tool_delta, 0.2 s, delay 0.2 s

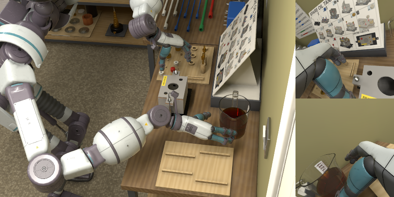R 180 1296 1170, 70 49 52, 60 0 -80, 116, tips 22 -11 153, 30 126 155, 6 126 154. L 23 1234 1487, 3 100 2, -90 3 -44, 103, tips 22 2 154, 34 -120 155, 9 -124 155. Base. Camera 2238, -5 70 72, 100 7 0

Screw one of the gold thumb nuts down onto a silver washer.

R501499500500500500501t500500500i500501500m500500500 L467488515499500513469t500484500i500517500m500518500 B500500500
